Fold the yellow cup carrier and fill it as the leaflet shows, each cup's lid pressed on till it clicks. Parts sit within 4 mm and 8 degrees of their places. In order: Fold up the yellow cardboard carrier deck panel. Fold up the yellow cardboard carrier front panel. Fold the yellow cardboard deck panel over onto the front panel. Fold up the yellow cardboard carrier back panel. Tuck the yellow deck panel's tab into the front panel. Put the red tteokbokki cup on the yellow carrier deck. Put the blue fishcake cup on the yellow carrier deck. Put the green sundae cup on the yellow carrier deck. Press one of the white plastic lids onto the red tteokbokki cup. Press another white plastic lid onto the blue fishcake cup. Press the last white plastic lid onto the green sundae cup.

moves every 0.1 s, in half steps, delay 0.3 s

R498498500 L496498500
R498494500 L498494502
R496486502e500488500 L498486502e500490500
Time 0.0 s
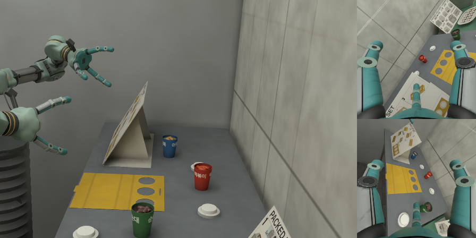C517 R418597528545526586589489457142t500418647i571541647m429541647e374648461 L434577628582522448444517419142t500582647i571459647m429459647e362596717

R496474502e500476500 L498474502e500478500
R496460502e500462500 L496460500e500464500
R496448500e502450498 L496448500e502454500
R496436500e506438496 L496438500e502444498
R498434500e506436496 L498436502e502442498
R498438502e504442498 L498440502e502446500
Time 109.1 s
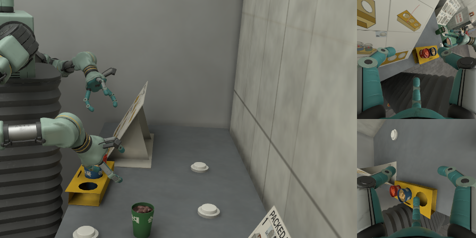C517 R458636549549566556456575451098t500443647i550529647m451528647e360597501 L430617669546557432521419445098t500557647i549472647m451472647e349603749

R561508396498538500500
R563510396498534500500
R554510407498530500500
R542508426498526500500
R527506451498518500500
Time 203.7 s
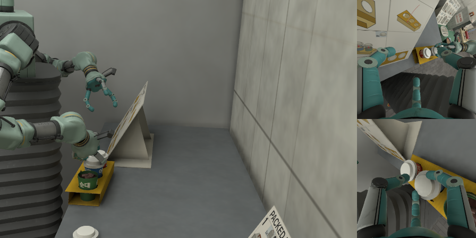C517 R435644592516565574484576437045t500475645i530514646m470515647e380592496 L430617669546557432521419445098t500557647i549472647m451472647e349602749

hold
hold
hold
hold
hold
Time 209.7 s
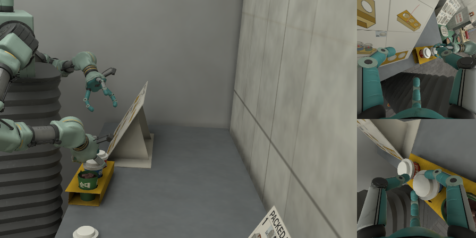C517 R435648591516564575485577438043t500475645i530508645m469509645e379593497 L429617669546557432520419445098t500557647i549472647m451472647e349602749

Ri493511502
R498522502498500502500
R498522502
hold
hold
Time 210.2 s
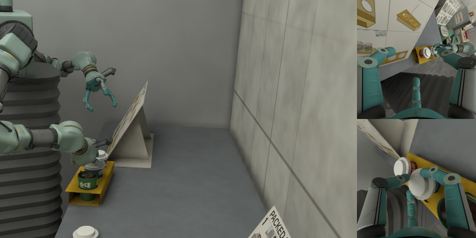C517 R435650590517564575485577438041t500475645i529499642m469499642e378593497 L429617669546557432520419445098t500557647i549472647m451472647e349602749

hold
hold
hold
hold
hold
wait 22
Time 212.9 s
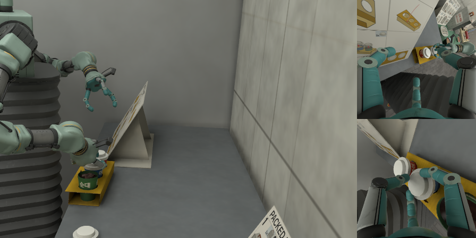C517 R435650590517564575486577438041t500475645i529499642m469499642e378593497 L429617669546557432520419445098t500557647i549472647m451472647e349602749

hold
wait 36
R496524500
R496528500
R496532500
R496534500
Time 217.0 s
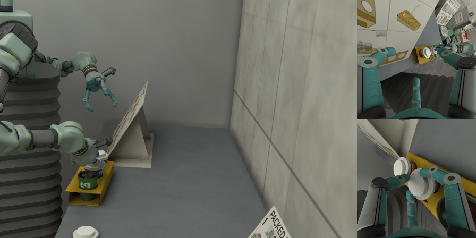C517 R435650590517564575486577438041t500475645i529499642m469499642e378594497 L429617669546557432520419445098t500557647i549472647m451472647e349602749

Rm508516503
hold
hold
hold
hold
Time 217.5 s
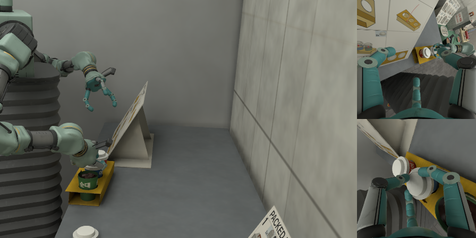C517 R435651590517563576486577438042t500475645i529495641m469495640e378594498 L429617669546557432520419445098t500557647i549472647m451472647e349602749

R498526502
R498516504
R498504504
R497494506
R499484508
R499478508
R497474506
R498474504
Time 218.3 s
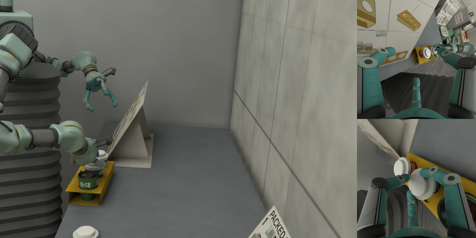C517 R435649591516564575485577438041t500475645i529503643m469504643e379593497 L430617669546557432521419445098t500557647i549472647m451472647e349602749

R498474502
R498480502
Ri492499498m508498498
hold
hold
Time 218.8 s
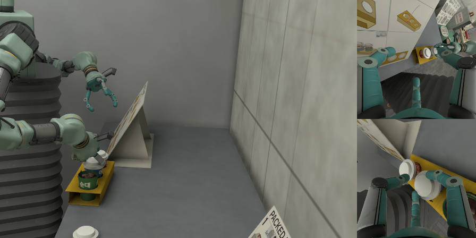C517 R435644592516565575484576437045t500475645i530514646m470515646e379592496 L430617669546557432521419445098t500557647i549472647m451472647e349602749

hold
hold
hold
hold
hold
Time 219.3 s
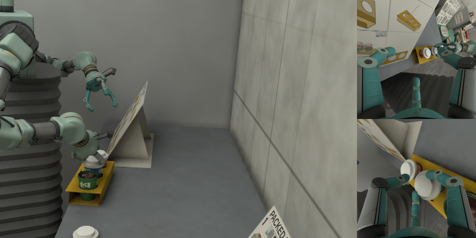C517 R435644592516564575485576437045t500475645i530514646m470515646e379592496 L430617669546557432521419445098t500557647i549472647m451472647e349602749

hold
hold
hold
hold
hold
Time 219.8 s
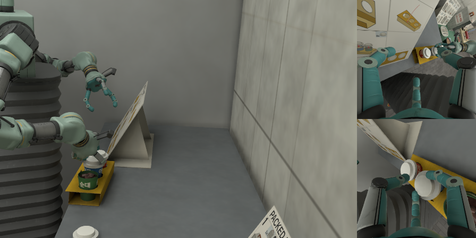C517 R435644592516564575485576437045t500475645i530514646m470515646e379592496 L430617669546557432521419445098t500557647i549472647m451472647e349602749

hold
hold
hold
hold
hold
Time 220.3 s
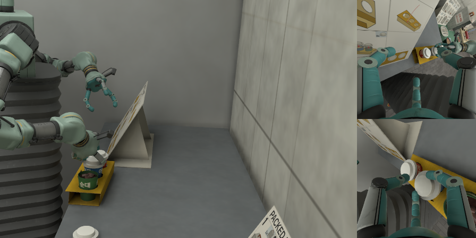C517 R435644592516564575485576437045t500475645i530514646m470515646e379592496 L430617669546557432521419445098t500557647i549472647m451472647e349602749

hold
hold
hold
hold
hold
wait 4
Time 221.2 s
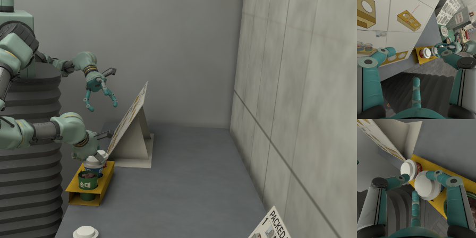C517 R435644592516564575485576437045t500475645i530514646m470515646e379592496 L430617669546557432521419445098t500557647i549472647m451472647e349602749

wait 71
R502474500
R510450501502500498500
R532426501
R550418501
R556424502
R546442503t500502500i492497498m508498498
R514478501m504498500
R482512500t500498502i501501502m499501502
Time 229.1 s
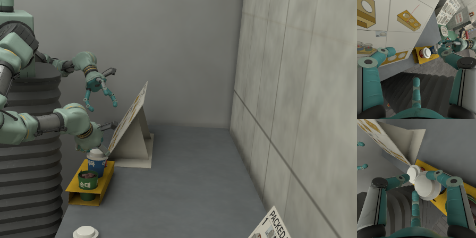C517 R441633592516564575485577438040t500475645i525514645m474514645e387587495 L430617669546557432521419445098t500557647i549472647m451472647e349602749

R454538499t500499501i501501501m499501501
R444550498t500497501i502501502m498501502
R450546499
R462540498
R478534500
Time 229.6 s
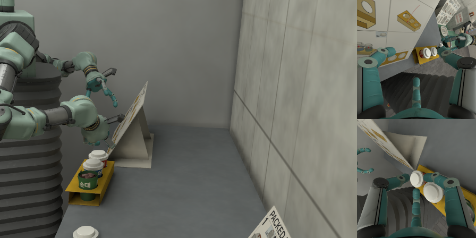C517 R441632592517564575485577438036t500475646i522513646m477513646e384588495 L430617669546557432521419445098t500557647i549472647m451472647e349602749

R488532499
R494528499
R496524500
R496520500
R498518500
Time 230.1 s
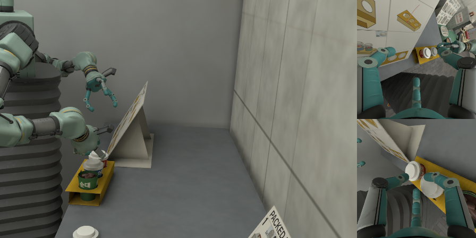C517 R435641592517564575485577438038t500473646i523513647m476513647e379591496 L430617669546557432521419445098t500557647i549472647m451472647e349602749

R498518500
R498522498i500502500m501502500
R496528496
R496534496i501506501m500505501
R496538496i502508502m501510502
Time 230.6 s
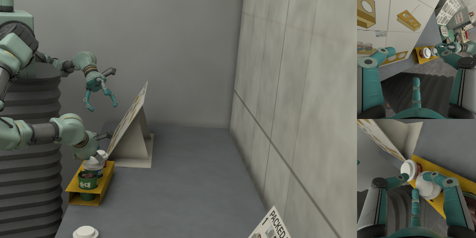C517 R435645592517563576485577438036t500473646i523509646m476509646e379592497 L429617669546557432520419445098t500557647i549472647m451472647e349602749

R496542496i502512504m501514504
R498544496i501517505m500519505
R499550494i501521506m500524506
R497554494i501526507m500528507
R497558494i502530507m500533507
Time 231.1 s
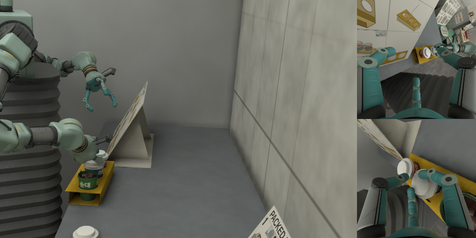C517 R435648591517562576486578439035t500473646i525497642m477496641e378593497 L429617669546557432520419445098t500557647i549472647m451472647e349602749

R504500500500500500500i503535508m499538509
R504498502i504540510m498543510
Ri505542509m498546509
Ri506536506m498540505
Ri507535505m498539504
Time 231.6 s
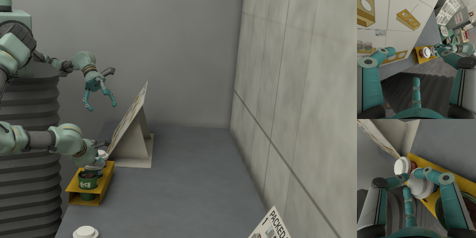C517 R435648590518561578487580441035t500473646i524496642m475495642e377593497 L429617669546557432520419445098t500557647i549472647m451472647e349603749

Ri508535504m498539503
R501526494i508536504m499540502
R501524494i508537503m499541502
Ri508538503m499542501
R499524494i509539502
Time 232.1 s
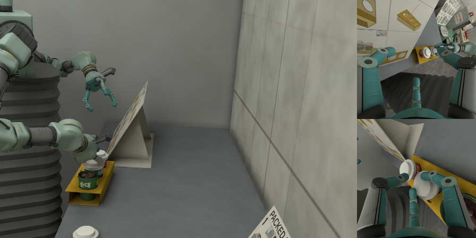C517 R435645591518560578488580441035t500473646i522506645m475505646e377592497 L429617669546557432520419445098t500557647i549472647m451472647e349602749

R499524492i509540501m500542500
R497524492i509540501m499539500
R499524492m500540499
R499524490i509539500m500540499
R497524490
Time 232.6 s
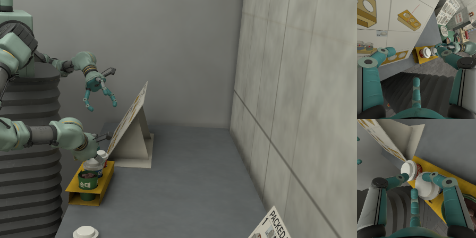C517 R435644591518560578488580441037t500473646i522511646m475510647e378592496 L429617669546557432520419446098t500557647i549472647m451472647e349602749

hold
R497532488491502505500m501537498
R498536486487502509500i509535500m501536498
R498532486
R498528486489502507500m501536498
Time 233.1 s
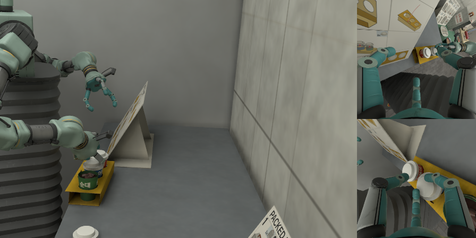C517 R435643592518560578488580441039t500473646i523515647m475514647e378591496 L429617669546557432520419446098t500557647i549472647m451472647e349602749

Ri509535501m502536498
R496528485493502505500m502535498
R496528485i510534501
hold
Ri510533501m503534498
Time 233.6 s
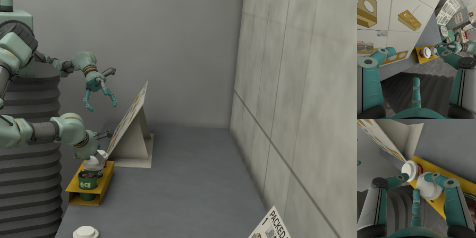C517 R436643592517563576486578439039t500473646i523515647m475514647e379591496 L429617669546557432520419446098t500557647i549472647m451472647e349603749

hold
R498524486m503533498
R498514486i510532501
R498504486m504532498
R497498488
R497498490i508527500m502529497
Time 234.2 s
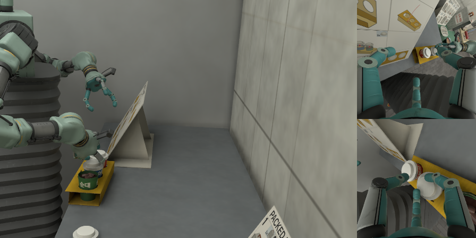C517 R435643591517563575485577438040t500473646i523516647m477516647e379591496 L429617669546557432520419446098t500557647i549472647m451472647e349602749

R497504490i505525499m500525498
Ri504521499m498520499
Ri503517499m497516500
Ri502514499m496513500
Ri502512499m495511500
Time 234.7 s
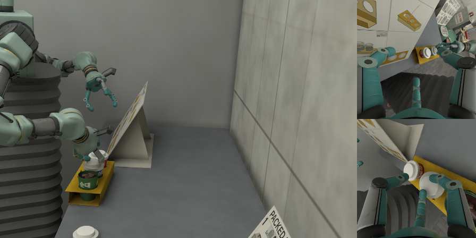C517 R435640591517564575485577438049t500473646i525527649m483529646e379589495 L429617669546557432520419445098t500557647i549472647m451472647e349602749

Rt500495500i505512498m491511500
R498506496t500487500i514515497m481515499
R498498500t500482500i522518496m472518498
R498490504i524518497m470518498
R497482508i508495500m474516498
R497476510i497486502m486503500
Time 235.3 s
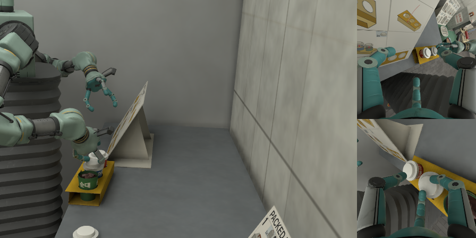C517 R436641591517565574484576437070t500461647i534537646m474530645e380589495 L430617669546557432521419445098t500557647i549472647m451472647e349602749

R499470510i493485502m503486502
R499466508i496488501m510483503
R499466506m508485502
R500474504m504491501
hold
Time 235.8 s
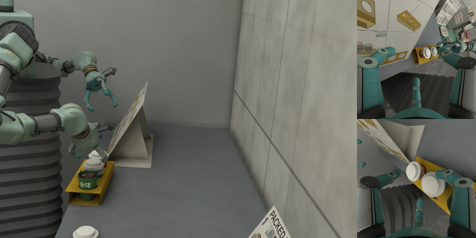C517 R436636592516565574484576437083t500454646i540527647m456533646e381588495 L430617669546557432521419445098t500557647i549472647m451472647e349602749

R498494500
Rm501499500
hold
hold
R496512500
R496526498500498498500
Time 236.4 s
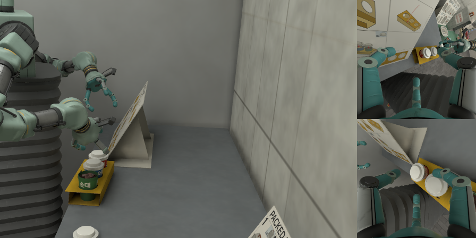C517 R436633593516565574484576437077t500454646i540523647m460524647e382587494 L430617669546557432521419445098t500557647i549472647m451472647e349602749

R494538497
R494542497500498496500
R494542497
R494536497
R496524498500498498500
hold
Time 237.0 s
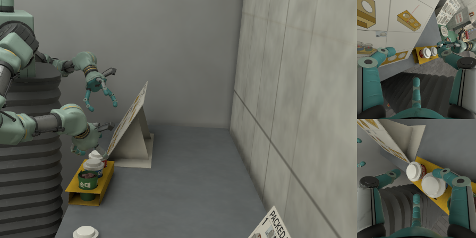C517 R435640592516565574485576437077t500454646i540523647m460524647e380590496 L430617669546557432521419445098t500557647i549472647m451472647e349602749

hold
hold
hold
hold
hold
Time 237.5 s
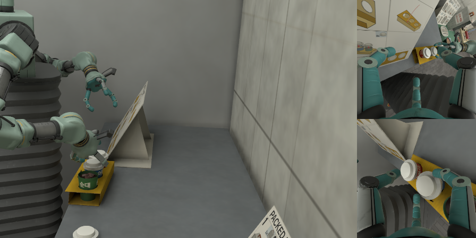C517 R435644592516564575487576437077t500454646i540523647m460524647e380591496 L430617669546557432521419445098t500557647i549472647m451472647e349602749

R498496500
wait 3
R498500500t500508500i493496500m507495500
R498502500t500512500i490494500m510494500
R498504500t500512500i490494500m510494500
R498504502t500512500i489494500m511494500
R498504502t500501500i498499499m503498499
R498504500t500501499i495498498m506497498
Rt500500499i495498498
